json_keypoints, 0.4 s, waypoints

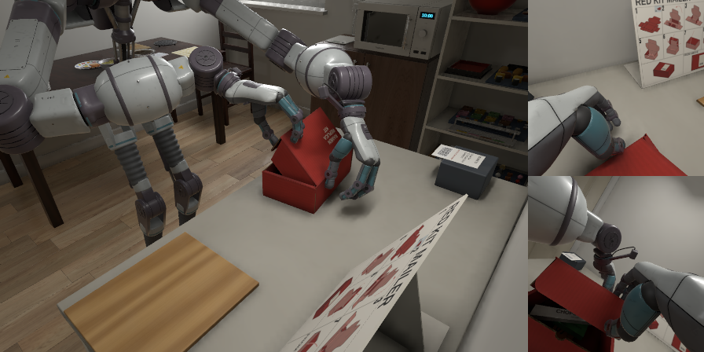R 744 -41 164, 46 10 -88, 87 18 47, 48, tips 23 23 153, 30 92 154, 5 92 154. L 893 -16 65, -21 -41 -89, -98 5 21, 26, tips 21 -35 154, 30 -82 154, 6 -82 154. Base. Camera 1247 -659 565, -57 61 -54, 74 67 -2
{"right": {"points": [689.6, -52.6, 270.2, 714.8, -47.2, 148.1, 773.9, -35.2, 179.8], "thumb": [22.8, 23.4, 153.0], "index": [30.1, 92.1, 154.0], "middle": [5.4, 91.6, 154.3]}, "left": {"points": [918.5, 33.7, 171.0, 870.5, -14.3, 69.4, 915.7, -16.8, 59.8], "thumb": [21.3, -34.9, 153.7], "index": [30.0, -81.6, 154.3], "middle": [5.8, -81.7, 154.0]}, "base": [0.0, 0.0, 0.000]}

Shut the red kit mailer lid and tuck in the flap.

{"right": {"points": [666.6, -54.1, 222.7, 715.3, -49.1, 107.9, 767.3, -37.9, 150.8], "thumb": [22.2, 24.3, 152.9], "index": [30.1, 92.3, 154.8], "middle": [5.3, 91.9, 154.1]}, "left": {"points": [917.8, 33.0, 170.6, 870.0, -15.2, 68.8, 916.3, -17.5, 59.2], "thumb": [21.7, -34.0, 152.9], "index": [30.1, -81.2, 154.0]}}
